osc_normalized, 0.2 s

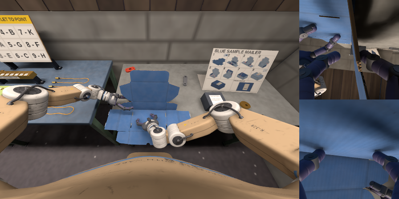R 371 31 816, 70 30 -65, -39 92 0, 73, tips 0 -45 146, 0 44 146. L 440 117 862, -8 -89 -45, 99 -3 -14, 27, tips 0 23 146, 0 -21 147. Base. Head 0 54. Camera 89 2 1412, 58 0 -81, 0 -100 0

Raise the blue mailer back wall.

[0.000, 0.000, 0.000, 0.000, 0.000, 0.000, -0.16, 0.000, 0.000, 0.000, 0.000, 0.000, 0.000, 0.061, -0.008, -0.005, -0.014, 0.209, 0.192, 0.60, 0.000, 0.000, 0.000, 0.000, 0.000, 0.000, 0.000, 0.000, 0.000, 0.000, 0.000]
